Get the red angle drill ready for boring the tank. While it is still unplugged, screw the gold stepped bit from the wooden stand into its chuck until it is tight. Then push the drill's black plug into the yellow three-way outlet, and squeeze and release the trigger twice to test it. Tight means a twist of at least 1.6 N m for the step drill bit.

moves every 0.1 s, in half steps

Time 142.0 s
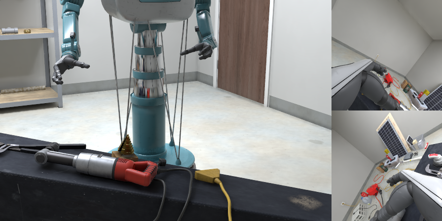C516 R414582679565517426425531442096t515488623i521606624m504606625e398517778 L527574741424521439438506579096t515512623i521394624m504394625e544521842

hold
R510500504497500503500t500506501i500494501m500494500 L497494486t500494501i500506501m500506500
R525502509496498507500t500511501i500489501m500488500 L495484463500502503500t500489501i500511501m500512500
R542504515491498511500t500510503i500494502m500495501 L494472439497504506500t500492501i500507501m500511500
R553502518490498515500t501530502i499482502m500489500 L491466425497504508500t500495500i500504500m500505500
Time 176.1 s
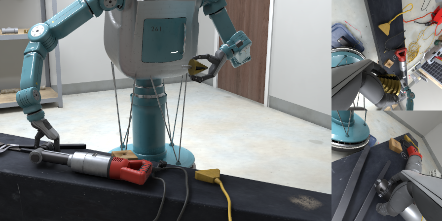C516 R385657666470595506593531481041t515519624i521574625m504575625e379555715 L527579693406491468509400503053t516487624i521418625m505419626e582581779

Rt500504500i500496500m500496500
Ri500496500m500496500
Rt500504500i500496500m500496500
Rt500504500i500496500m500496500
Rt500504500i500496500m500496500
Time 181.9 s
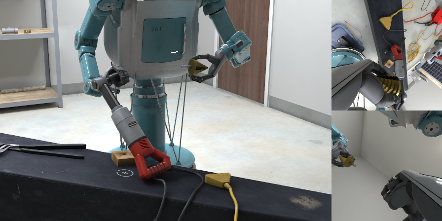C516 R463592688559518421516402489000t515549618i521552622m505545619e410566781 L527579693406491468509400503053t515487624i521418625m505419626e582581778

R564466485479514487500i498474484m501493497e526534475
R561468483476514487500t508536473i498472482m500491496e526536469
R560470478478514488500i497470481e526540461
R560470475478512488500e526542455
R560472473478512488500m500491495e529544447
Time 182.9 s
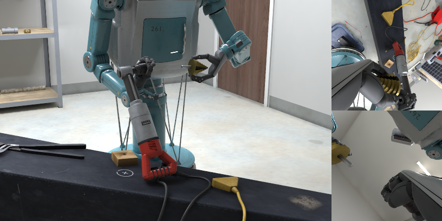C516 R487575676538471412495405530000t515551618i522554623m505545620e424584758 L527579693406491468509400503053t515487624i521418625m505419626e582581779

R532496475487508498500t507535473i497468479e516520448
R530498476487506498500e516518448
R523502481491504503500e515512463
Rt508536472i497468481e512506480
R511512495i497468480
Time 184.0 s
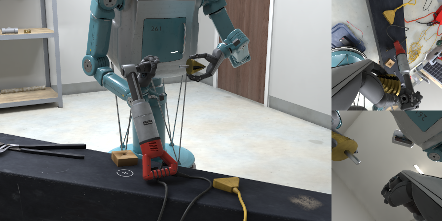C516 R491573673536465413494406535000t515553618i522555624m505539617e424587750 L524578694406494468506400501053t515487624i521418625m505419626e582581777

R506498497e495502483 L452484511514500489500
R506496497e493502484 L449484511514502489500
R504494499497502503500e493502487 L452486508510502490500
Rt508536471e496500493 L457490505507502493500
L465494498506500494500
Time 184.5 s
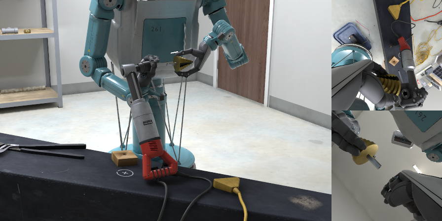C516 R490572673535464414493407536000t515552618i522554624m505539617e422587746 L511576696405506468497401490053t515487624i521418625m505419626e578581769

L473496495
L482500495
hold
hold
hold
hold
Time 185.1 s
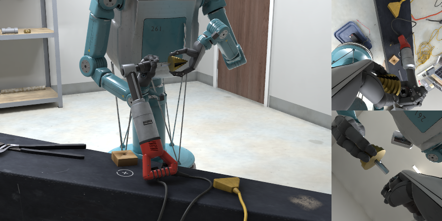C516 R490572673534463414493407537000t515552618i522554624m505539617e423587746 L507576695405507468496401489053t515487624i521418625m505419626e576581766

hold
L499498499
L494496497
L492496494501500499500
R506498500 L490496493
L490494493500498497500
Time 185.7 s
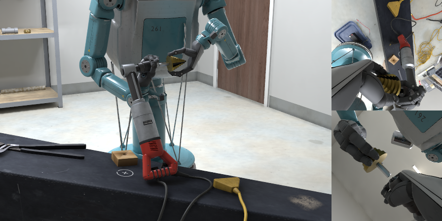C516 R490572673534463414493407537000t515552618i522554624m505539617e423587746 L505575694406508468495401488053t515487624i521418625m505419626e575581764

L490496496
L490498496
L489500497
L489498497
L489500497
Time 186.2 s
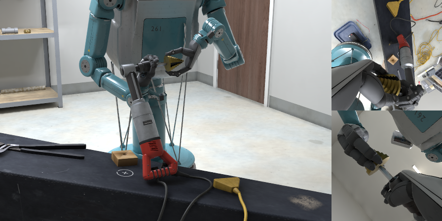C516 R490572673535463414493407537000t515552618i522554624m505539617e422587746 L503575692406509467494401488053t515487624i521418625m505419626e573581762

L486500494
R501492499500500500500 L501498501
hold
hold
hold
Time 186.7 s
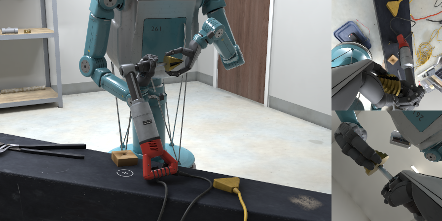C516 R489571673534461415491408538000t515552618i522554624m505539617e422587745 L503575692406509468495401488053t514487624i521418625m505419626e573581762

hold
R506498500
Rt509536471 L501498501
L503494503501498499500
L501492504
L499494501
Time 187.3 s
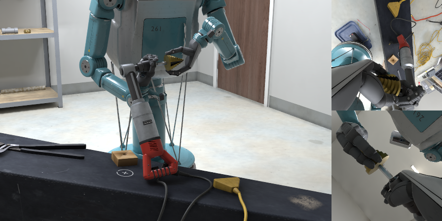C516 R490571673534461414491408538000t515552618i522554624m505539617e423587745 L503574693406510467494401488053t514487624i521418625m505419626e573581762

L496496499
L493498498
L492500497
L489500497t507450482i499536489m500520494
L486500494
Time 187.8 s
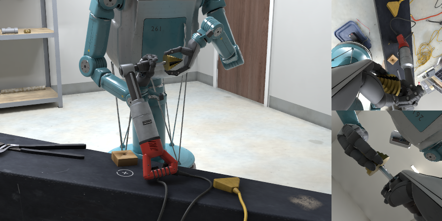C516 R489571673534461415491408538000t515552618i522554624m505539617e422587745 L502574692406510467494401488053t515487624i521419625m504420625e572581761

R501492499500500500500 L500498500
L503498503
hold
hold
R503496500 Lt503449482
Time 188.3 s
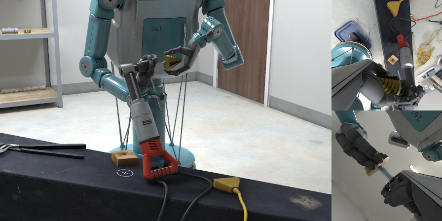C516 R489570673534459415489409540000t515552618i522554624m505539617e423587745 L502574692406510467494401488053t517487624i520419625m504420625e572581761

hold
hold
L500498506500496497500
L497496511499490496500
L497496511499490496500
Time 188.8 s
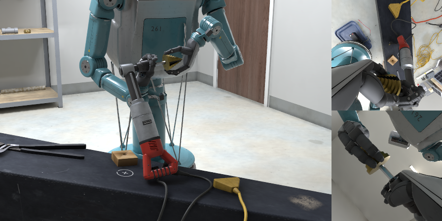C516 R489570673534459415489409540000t515552618i522554624m505539617e423587745 L502574693408511463493401488053t516487624i520419625m504420625e572581762

L497496506500494497500
hold
L500498500
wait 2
L497498500
L496498499
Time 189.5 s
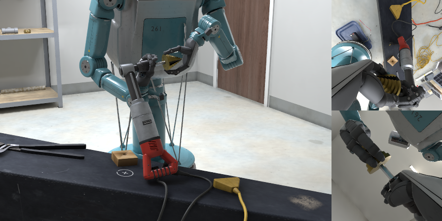C516 R489570673534459415489409540000t515552618i522554624m505539617e423587745 L502574693409512461492401487053t516487624i520419625m504420625e571581762

L494498500t503449482
Ri497467480 L493498498
hold
hold
Ri497467479
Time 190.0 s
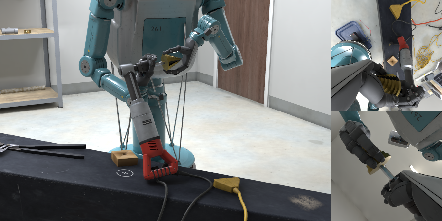C516 R489570672534459415489409540000t515552618i522554624m505539617e422587745 L501574693409512461492401487053t514487624i521419625m504420625e571581762

L497498503
hold
L499500501
L503498500
L501498499
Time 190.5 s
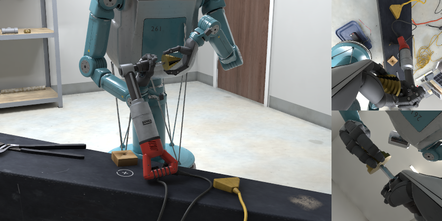C516 R489570673534459415489409540000t515552618i522554624m505539617e423587745 L502574693409512461492401487053t514487624i521419625m504420625e571582762

L497498497
hold
L494498500
hold
L497498500
L499496501
L497494503
L499494504
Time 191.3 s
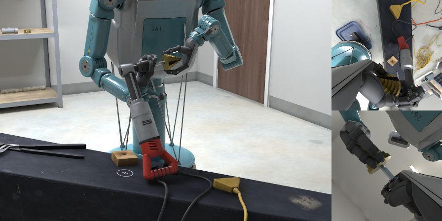C516 R489570673534459415489409540000t515552618i522554624m505539617e423587745 L501574693409512461492401487053t514487624i521419625m504420625e571581762

L499498504
L497498503
L497498500
L496498499
L496498499
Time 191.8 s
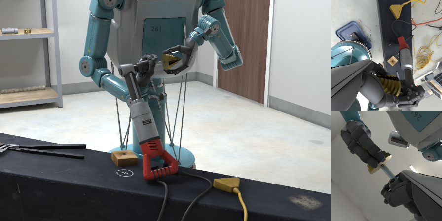C516 R489570673534459415489409540000t515552618i522554624m505539617e423587745 L501574693409512461492401487053t514487624i521419625m504420625e571581762

Lt506449482m500519495
hold
L497500503
L497502503
Rt509536470 L499500501
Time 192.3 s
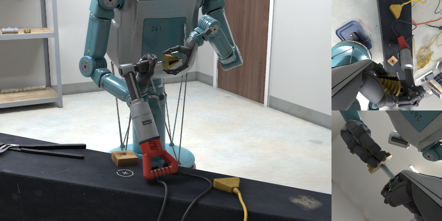C516 R489570673534459415489409540000t515552618i522554624m505539617e423587745 L501574693409512461492401488053t514487624i520419625m503420625e571582762

L500502500
L501502499
hold
L503500500
L501500499
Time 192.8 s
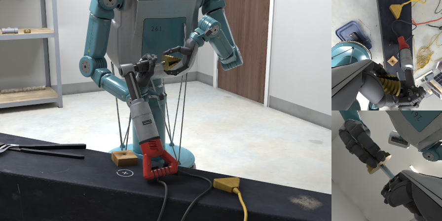C516 R489570673534459415489409540000t515552618i522554624m505539617e423587745 L501575693409512461492401488053t514487624i520419625m503420625e571582763

L500498497
L496498499
L494498500
L494498500
hold
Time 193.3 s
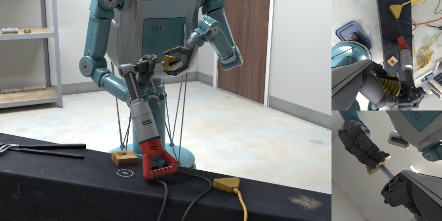C516 R489570672534459415489409540000t515552618i522554624m505539617e423587745 L501575693409512461492401488053t514487624i520419625m503420625e571582762

L497496500
L500498500
L497498500
hold
L494498500
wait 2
L497494497
L497496500
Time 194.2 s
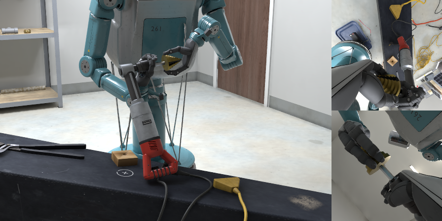C516 R489570672535459416489409540000t515553618i522554624m505539617e422587744 L501574693409512461492401487053t514487624i520419625m503420625e571581762

L496498501
hold
L494498500
L493498498
hold
L496494501
hold
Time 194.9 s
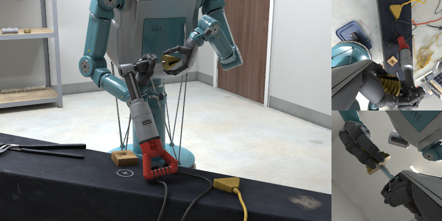C516 R489570672535459416489409540000t515553618i522554624m505539617e422587744 L501574693409512461492401487053t514487624i520419625m503420625e571581762

L494496500
hold
L493498498
hold
L494494500
L496494501
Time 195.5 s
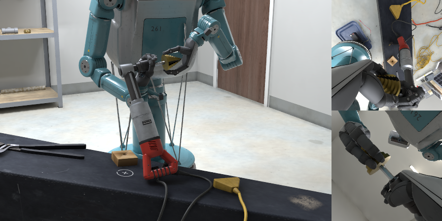C516 R489570672535459416489409540000t515553618i522554624m505539617e422587744 L501574693409513461492401487053t514487624i520419625m503420625e571581762

L496496501
hold
L493498501
L492498500
L492496500
L494494503
hold
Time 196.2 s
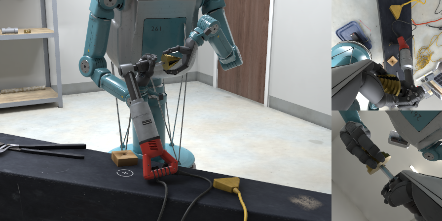C516 R489570672535459416489409540000t515553618i522554624m505539617e422587744 L501574693409513461492401487053t514487624i520419625m503420625e571581762

L494498500
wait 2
L493498501
hold
L496496504
hold
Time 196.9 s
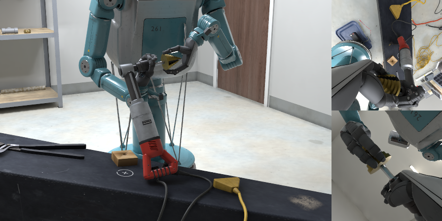C516 R489570672535459416489409540000t515553618i522554624m505539617e422587744 L501574693409512461492401487053t514487624i520419625m503420625e571582762

L494498500
hold
L493498498
hold
L494500503
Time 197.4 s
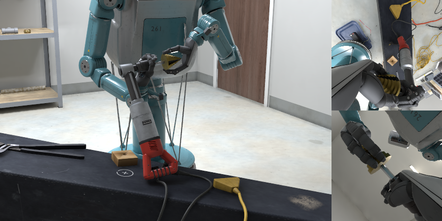C516 R489570672535459416489409540000t515553618i522554624m505539617e422587744 L501574693409512461492401487053t514487624i520419625m503420625e571582762

L496500504
L496498501
hold
L494498500
L493498501
hold
L494500503
L496504504
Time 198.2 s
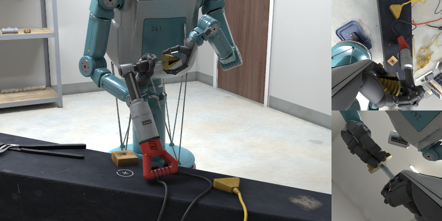C516 R489570672535459416489409540000t515553618i522554624m505539617e422587744 L501574693409512461492401488053t514487624i520419625m503420625e571582762

hold
L499502501
L500502500
hold
L503500500
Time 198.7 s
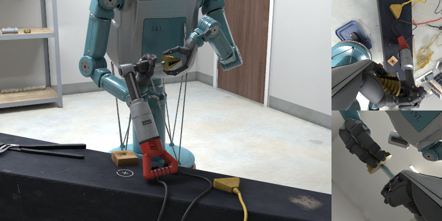C516 R489570673535459416489409540000t515553618i522554624m505539617e422587745 L501575694409512461492401488053t514487624i520419625m503420625e571582763

L501500499
L497498497
L494498500
L494498500
L494496500
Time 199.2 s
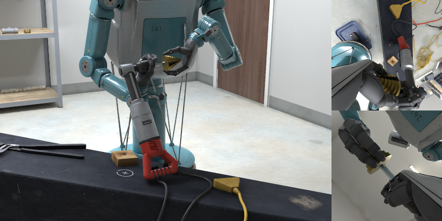C516 R489570673534459415489409540000t515553618i522554624m505539617e423587745 L501575693409512461492401488053t514487624i520419625m503420625e571582763

L497496500
L501498499
L500498500
L501496499
Rt510536471 L501496499
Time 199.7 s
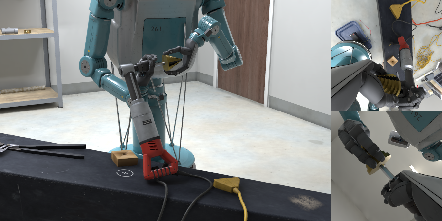C516 R489570673534459415489409540000t515553618i522554624m505539617e423587745 L502575693409512461492401487053t514487624i520419625m503420625e571582763

L500498497
L497500497
L496500499
L494498500
hold
L497498503
L500496500
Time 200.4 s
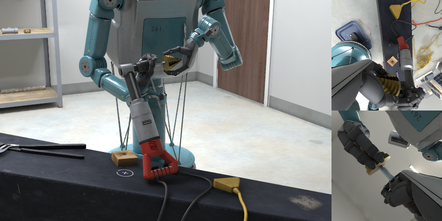C516 R489570672535459416489409540000t515553618i522554624m505539617e423587744 L502575693409512461492401488053t514487624i520419625m503420625e571582762

hold
L500494500
hold
L499496499
L496498499
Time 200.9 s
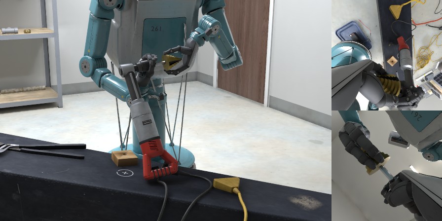C516 R489570673534459415489409540000t515552618i522554624m505539617e423587745 L502574692409512461492401487053t514487624i520419625m503420625e571581762

hold
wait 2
L499498501
L497496503
L499496501
L500494503
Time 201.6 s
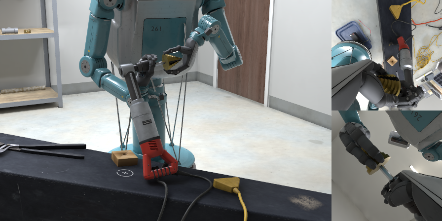C516 R489570673534459415489409540000t515553618i522554624m505539617e423587745 L502574692409512461492401487053t514487624i520419625m503420625e571581762

L499494501
L496498501
hold
L497500500
L497498500
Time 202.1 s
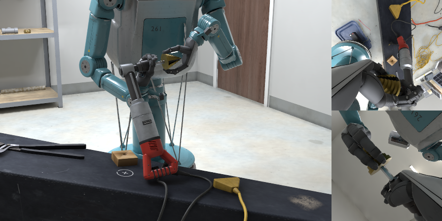C516 R489570673534459415489409540000t515553618i522554624m505539617e423587745 L501573692409512461492401488053t514487624i520419625m503420625e570581761

L496498499
L494498497
L494500497
L493498498
L493498498
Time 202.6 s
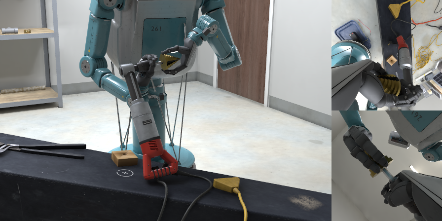C516 R489570673534459415489409540000t515553618i522554624m505539617e423587745 L500574692409512461492401487053t514487624i520419625m503420625e569581760

L493498498
L493500498
L493500498
L493500498
L493498498
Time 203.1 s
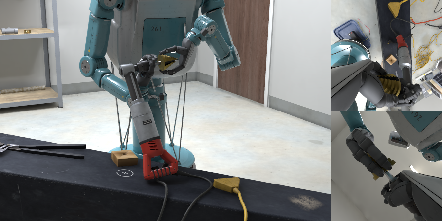C516 R489570673534459415489409540000t515553618i522554624m505539617e423587745 L498574691409512461492401488053t514487624i520419625m503420625e568581759

L493498498
L493498498
L493498498
L493498498
L494498497
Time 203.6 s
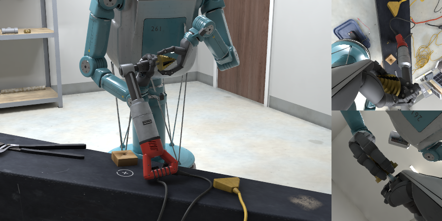C516 R489570673534459415489409540000t515553618i522554624m505539617e423587745 L496574690409512461492401488053t515487624i521419625m503420625e567581758

L493500498
L493500498500500500500
L493498498503500494500
L492498497504502490500
L492498497504502490500
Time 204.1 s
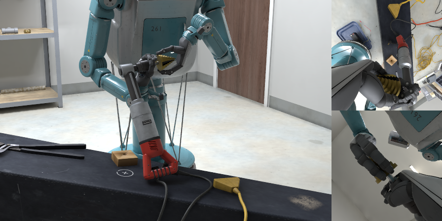C516 R489570673535459416489409540000t515553618i522554624m505539617e422587744 L495574690409517462488402486053t515488624i521419625m503421625e566580755

hold
hold
L494502500499500504500
L494502500497500508500
L494502500496500510500
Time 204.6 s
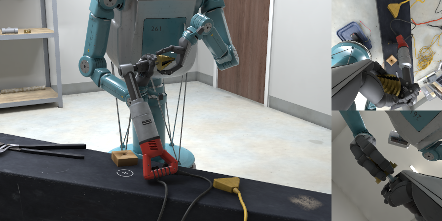C516 R489570673535459416489409540000t515553618i522554624m505539617e422587744 L495574689409515462489402486053t514488624i521419625m503421625e566580756

R501492499500500500500 L500498500500500497500
Lt506448481m502517496
hold
hold
hold
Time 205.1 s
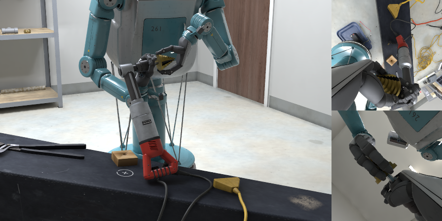C516 R488570673535458417488409541000t515553618i522554624m505539617e422587744 L495574689409517462488402486053t515488624i521419625m504421625e566580755

L499500501480504491500
L497500500456506481500
L497500500433510471500
L497500500416512462500
L499502501407514459500e539506552
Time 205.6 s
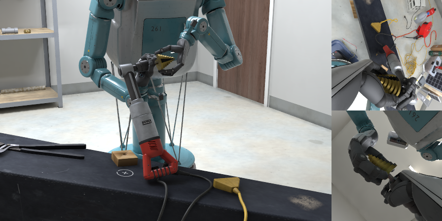C516 R488570672535457417487410541000t515553618i522554624m505539617e422587744 L495574689410517461470409529053t515488624i521419625m504421625e571581761

L499502501406514458500
L499502501406514458500e533504560
L499502501406514458500
L499502501406514458500e513506560
L499502501406512458500
